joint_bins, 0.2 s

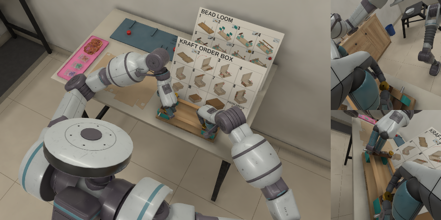R joints 94 69 -45 132 87 -71 5, 586 -204 883, 0 0 -100, 59 81 0, 9, tips 24 38 133, 26 80 135, 9 54 82. L joints 102 29 -52 110 106 -96 -47, 587 -12 882, 0 -1 -100, 60 80 -1, 9, tips 24 -38 134, 26 -81 135, 9 -54 81. Torso joints 251. Base. Camera -41 -398 2068, 45 28 -85, 47 -88 -5

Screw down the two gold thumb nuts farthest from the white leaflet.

129 117 129 107 169 113 49 22 128 127 128 128 129 128 128 128 128 124 141 130 148 100 154 189 21 128 128 128 128 127 128 128 128 128 128 128 128 128
